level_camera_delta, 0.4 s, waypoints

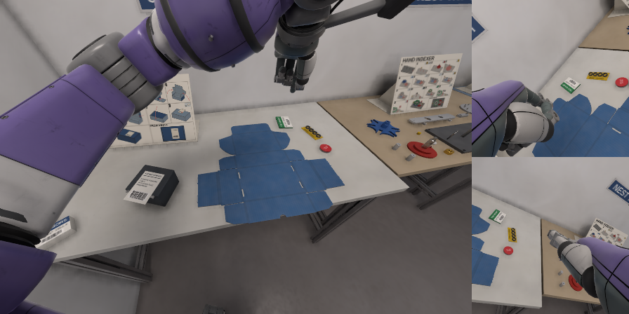R 478 110 166, 0 100 0, 21 0 98, 28, tips 55 104 74, 26 141 101, 4 153 102, -18 145 97. L 115 166 329, 0 100 0, -21 0 -98, 0, tips 33 -78 95, 28 -106 124, 5 -40 64, -10 -37 59. Base. Head 12 47. Camera 1381, 0 73 68, 100 0 0

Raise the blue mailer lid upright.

R500500500500500500501t500500501i501503496m500500500r500500500 L495520505496505494500t500500500i501496497m500500500r500500499 B500500500 E498499
